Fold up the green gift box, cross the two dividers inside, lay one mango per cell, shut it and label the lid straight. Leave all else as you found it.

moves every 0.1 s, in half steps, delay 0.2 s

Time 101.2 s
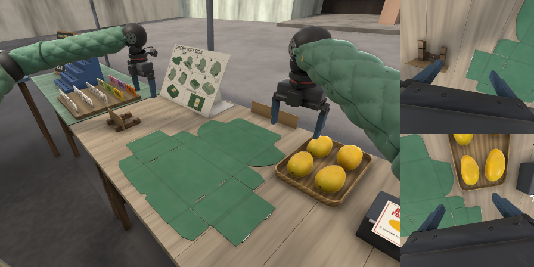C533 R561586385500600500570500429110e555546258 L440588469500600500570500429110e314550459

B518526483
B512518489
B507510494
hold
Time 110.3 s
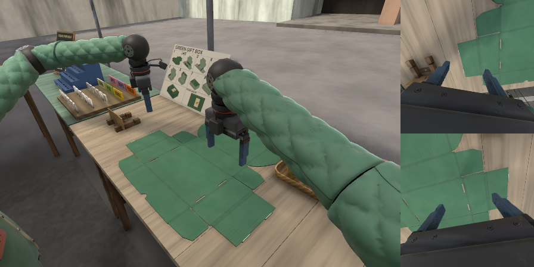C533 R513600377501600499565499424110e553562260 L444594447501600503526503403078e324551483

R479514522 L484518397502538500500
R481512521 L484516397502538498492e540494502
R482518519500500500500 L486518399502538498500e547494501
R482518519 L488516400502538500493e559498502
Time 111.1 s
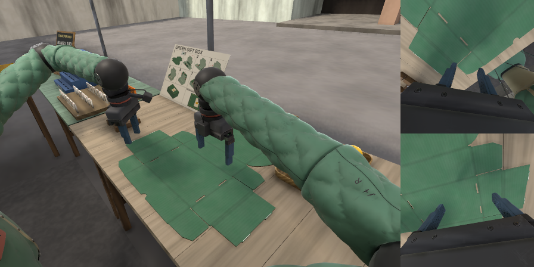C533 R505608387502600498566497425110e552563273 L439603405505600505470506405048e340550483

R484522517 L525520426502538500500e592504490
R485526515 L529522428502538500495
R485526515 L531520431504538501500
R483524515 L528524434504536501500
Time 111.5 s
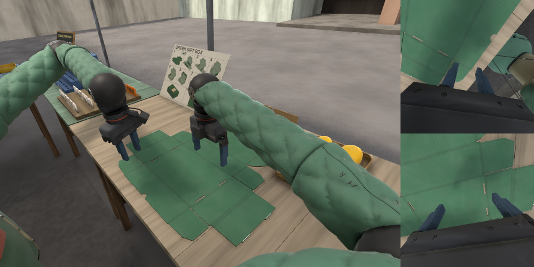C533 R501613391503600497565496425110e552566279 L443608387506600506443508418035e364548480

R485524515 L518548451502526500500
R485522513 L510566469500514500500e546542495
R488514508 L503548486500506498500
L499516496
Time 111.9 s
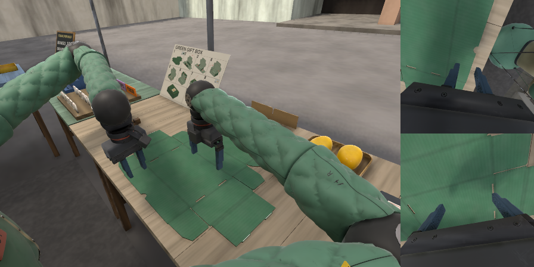C533 R498619395503600497565496425110e551569284 L448617375506600507426509433035e379552477

hold
L498496498
R500498500
hold
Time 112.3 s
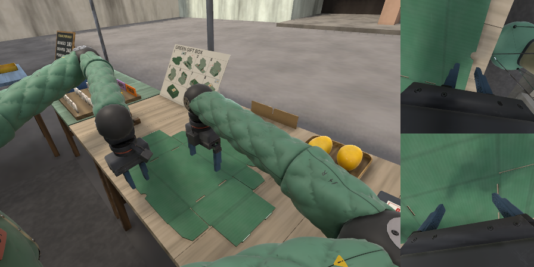C533 R497620395503600498565496425110e551569284 L448621374507600507425510434035e380553477

hold
hold
hold
hold
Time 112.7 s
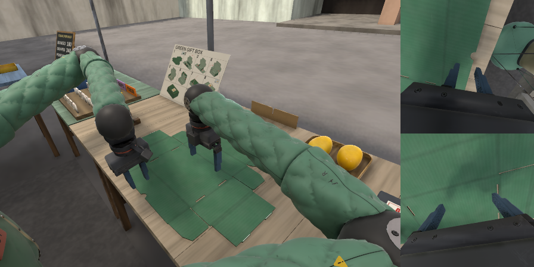C533 R498621395503600498565496424110e551569284 L448621374507600506425510434035e380553477

R498496500
L498496500
hold
L498496498
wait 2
R496518499
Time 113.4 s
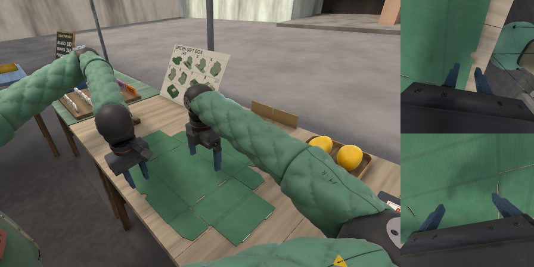C533 R497620396503600498565496424110e551569284 L448621374507600506425510434035e380553477

R496538497500498500500
R496540497
R498526498
R498518500
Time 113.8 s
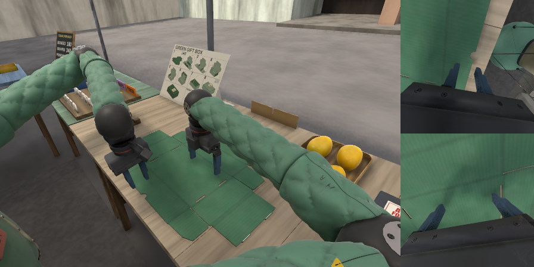C533 R497627395502600497566496425110e551573284 L448621374507600506425510434035e380553477

R498516500
R498520498e499508504
R500526498e498510508
R500526498
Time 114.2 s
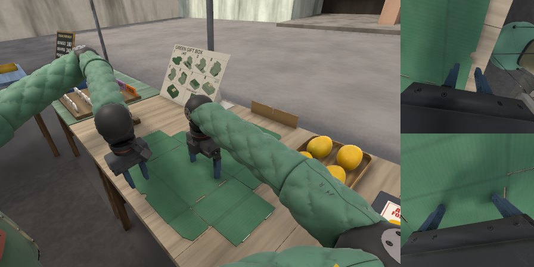C533 R497629396501600499566499425109e551574283 L448620374508599507425510434035e380553477

hold
hold
hold
R499528496 L498526498
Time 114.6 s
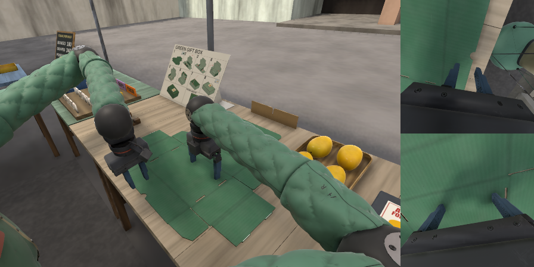C533 R497629396500600500566500425109e552574283 L448621374507600507425510434035e380553477

R497530493 L497550495
L497546495
L500522500
L507506506
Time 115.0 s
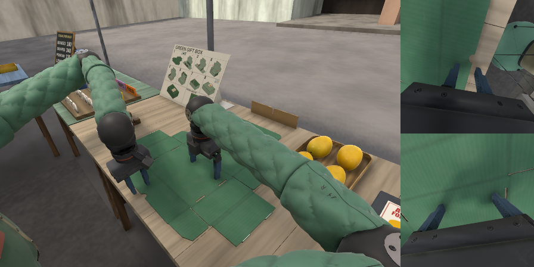C533 R497629396501600500566500425109e552574283 L448628374507600507425510434035e382557477

L514500513
L514502513500498500500
hold
hold
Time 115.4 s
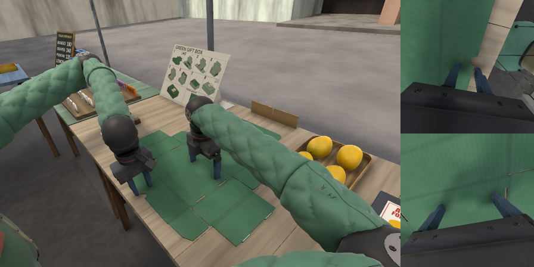C533 R497629396501600501566500425109e552574282 L450629375507600506425509434037e382559478

hold
R497532493 L504500503
R498532491 L507500506
L509500508
L509500508
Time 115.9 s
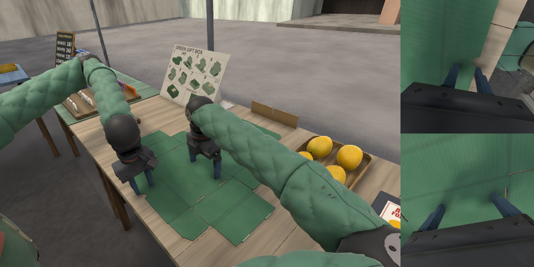C533 R497629396501600501566500425109e552574282 L450629375506600505425508434038e381560478

L509494508
L509488508
L509480508503500496506
L511474508
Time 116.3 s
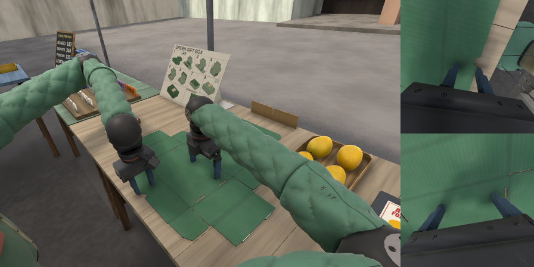C533 R497629396501600501566500425109e552575282 L451628376505600505425507434040e381560478

L510472510
L512472511e492480500
L516470513
L518468514
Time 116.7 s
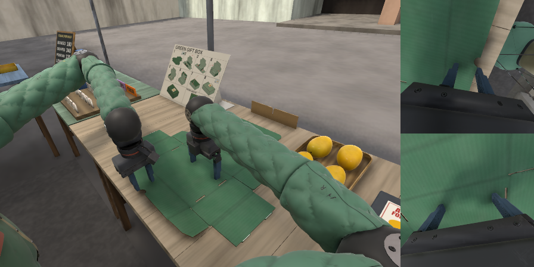C533 R497629396501600501566500425109e552575282 L451624376505600505425507434040e380558478

L521470517
L523472519
L526474524
L531476527
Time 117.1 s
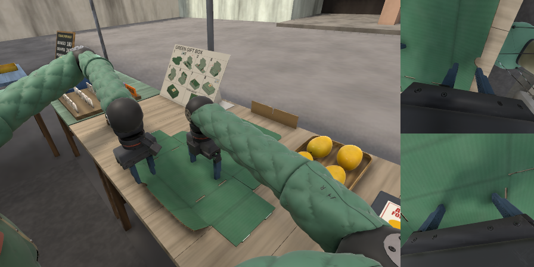C533 R497629396501600501566500425109e552575282 L453618378505600505425507434041e379554478

R497530493494500499500 L535480530
R497528495 L538484534
R498526498496500501500 L540494535
R498524498498500502500 L541500537504498493500e493502503
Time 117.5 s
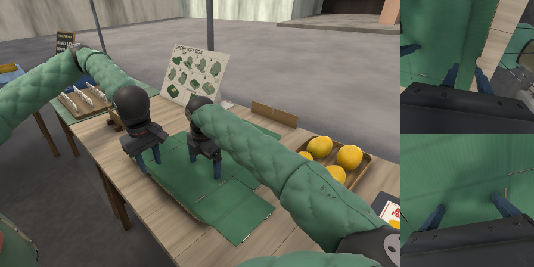C533 R497629396501600501566500425109e552575282 L458612382505600504425506434039e378551478

L539506537504500478500
R498524500 L534510535505502464504
R498524500 L526518534506504458500
L521526537506506458484
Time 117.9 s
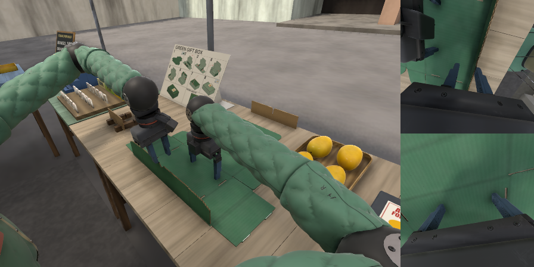C533 R497629396500600500566500425109e552575283 L466609389513599505426513434036e375550478

L515542538508508459500
L513548537512508462500
L509552526511504476500
L507548516509502487500
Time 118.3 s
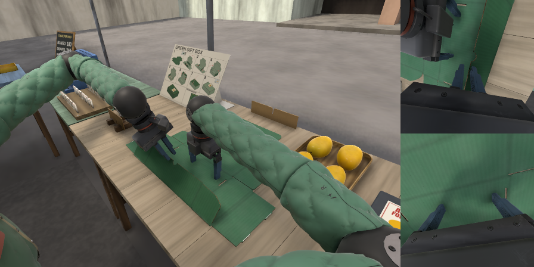C533 R497629396500600500566500425109e552575282 L471616397545589509431540440016e360561483

L505544513505500495500
hold
hold
hold
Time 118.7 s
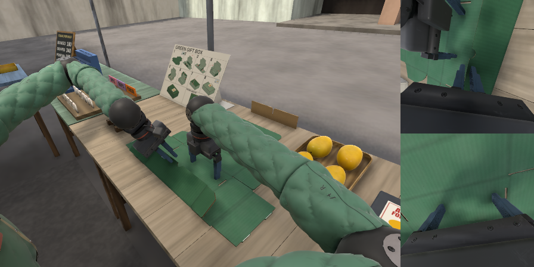C533 R497629396500600500566500425109e552575283 L471619399551585512434548442012e358565484

hold
hold
hold
hold
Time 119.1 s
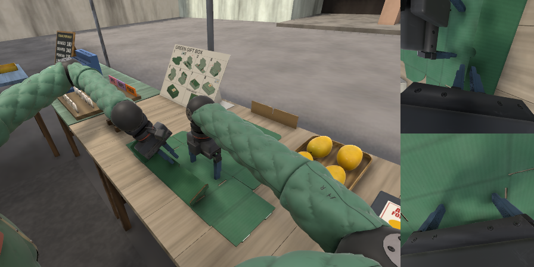C533 R497629396500600500566500425109e552575283 L472621400551585512434548442013e358566484

hold
hold
L480474490491498513500e498478498
L461442482483496523496e491456496
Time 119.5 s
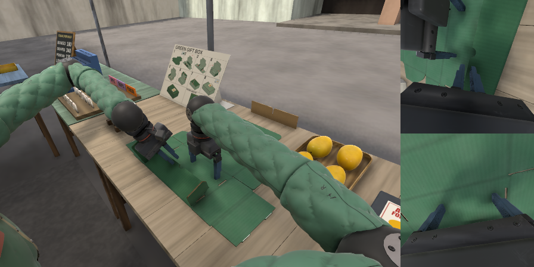C533 R497629396500600500566500425109e552575283 L472621400551585512434548442013e358566484

L451434480480490527500e486454497
L448450483480486527484e486470497
L450458486478482526500e486478497
L448462485478482526500
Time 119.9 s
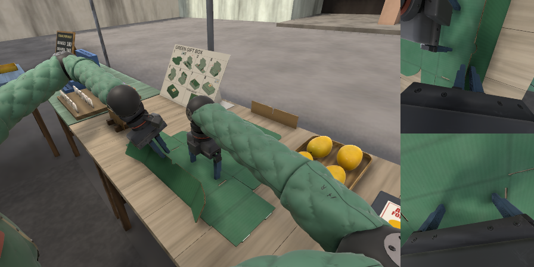C533 R497629396500600500566500425109e552575283 L463611397535594504432528433000e356557483

L443466488481480525500
L437474491481480525500
L430486494481480525500
L425494497482478527500
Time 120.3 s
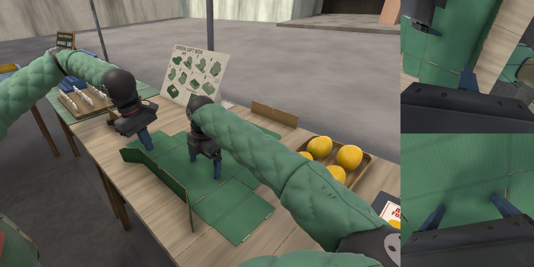C533 R497629396500600500566500425109e552575282 L452604395519598494439507421000e350554483

L422500500485478525500e446504503
L421500498483478525500
L421500498483478525500
L429508500485478525500
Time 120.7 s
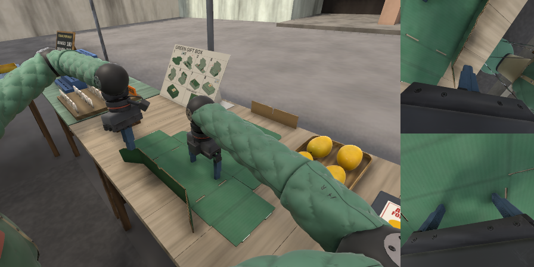C533 R497629396500600500566500425109e552575282 L436604394503599483453487413000e338555484

L455544499488482520500
L484580501493484513500
L498588510499482504500e489542504
L501570523505478497500
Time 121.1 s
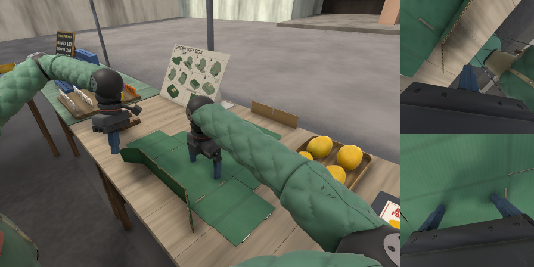C533 R497629396500600500566500425109e552575282 L426613395493596474468473409000e331562485

L505542538510474492500
L506528548511470488500
L512516551509468484500
L514512552508468479500
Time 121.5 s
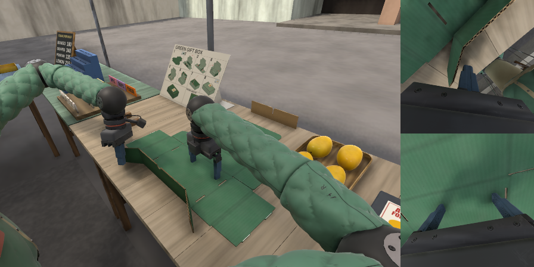C533 R497629396500600500566500425109e552575282 L427624401499597478482478404000e325566485

L521506549508468479500
L525502546506468479500
L534500542501466486500e487504495
L539496537495464493500
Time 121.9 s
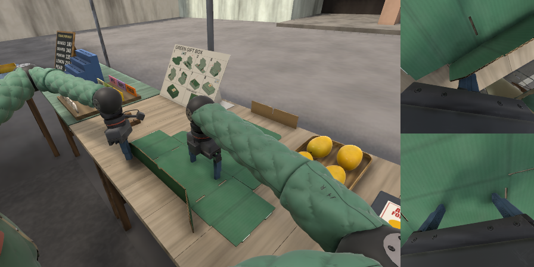C533 R497629396500600500566500425109e552575282 L431626413520597486505485401000e312570483

L547492528492464500500
L550492516491466504500
L550490506488466508500
L549490498487468512500
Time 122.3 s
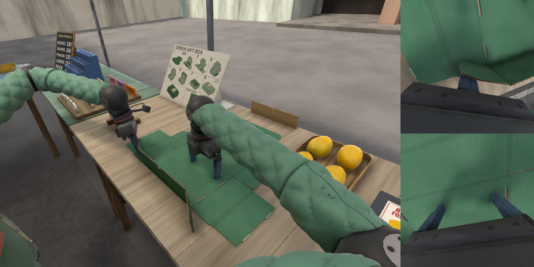C533 R497629396500600500566500425109e552575282 L440625419524596487529480407000e315569483

L547490489487470516500
L544492483486470518500e574486507
L538496475486470518500
L533500468486472520500
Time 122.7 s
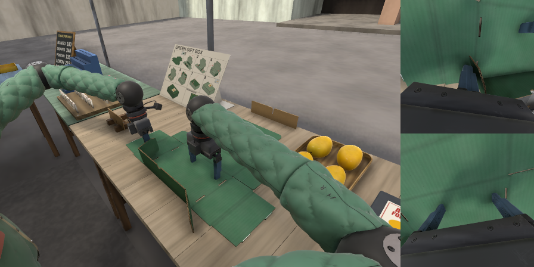C533 R497629396500600500566500425109e552575282 L449624418518597483549476416000e325568485

L533508448485482521500
L531514431487492522500
L516514430490498518500
L504510440495500513500
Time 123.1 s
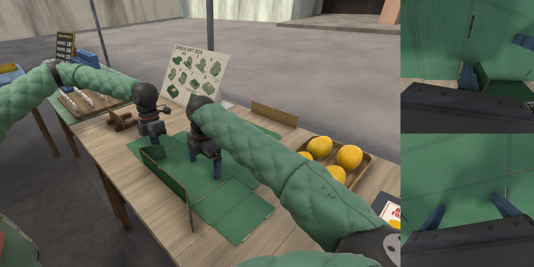C533 R497629396500600500566500425109e552575282 L457626408505596474566477429000e345566485

L497504467
L497500495500500500500e506500499
L492494537506500493500e471498502
L485490574511500488500e438498504
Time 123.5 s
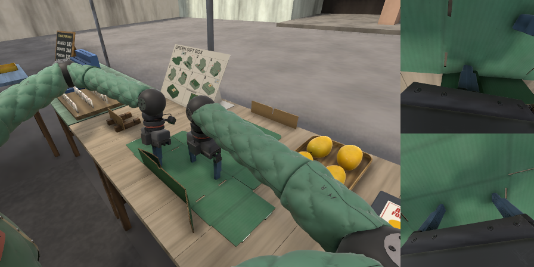C533 R497629396500600500566500425109e552575283 L457627400500596472568480429000e353567485

L467486591513500486500e412496502
L456480585515500489510
L465466579518500493507
L486458577521500498520
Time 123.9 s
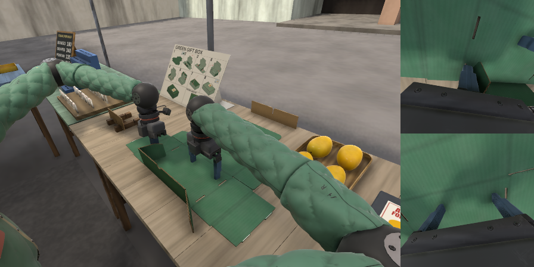C533 R497629396500600500566500425109e552575282 L453625415507598479566480428000e341565485

L517466577516500501500
L541482580509500504525e527486499
L556494583505500505500
L562502578504500503507
